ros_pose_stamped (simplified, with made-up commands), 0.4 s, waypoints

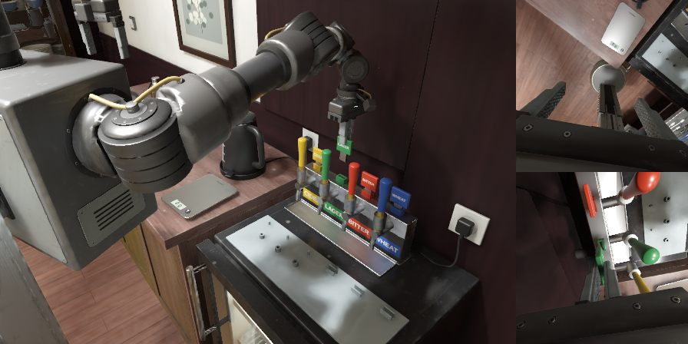R 694 -344 286, 0 0 -100, -92 38 1, 8. L 384 185 559, 0 0 -100, 0 -100 0, 110. Base. Camera -228 -616 766, 72 45 -53, 50 -86 -4
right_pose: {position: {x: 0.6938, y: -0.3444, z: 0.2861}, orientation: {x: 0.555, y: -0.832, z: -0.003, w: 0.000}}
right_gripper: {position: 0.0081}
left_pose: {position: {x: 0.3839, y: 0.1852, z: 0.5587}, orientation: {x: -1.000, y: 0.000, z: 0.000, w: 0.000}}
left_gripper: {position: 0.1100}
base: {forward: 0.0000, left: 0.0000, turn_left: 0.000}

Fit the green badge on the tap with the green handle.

right_pose: {position: {x: 0.6938, y: -0.3448, z: 0.2384}, orientation: {x: 0.554, y: -0.833, z: -0.001, w: 0.001}}
right_gripper: {position: 0.0060}
left_pose: {position: {x: 0.3834, y: 0.1856, z: 0.5593}, orientation: {x: -1.000, y: 0.000, z: 0.000, w: 0.000}}
base: {forward: 0.0000, left: 0.0000, turn_left: 0.001}
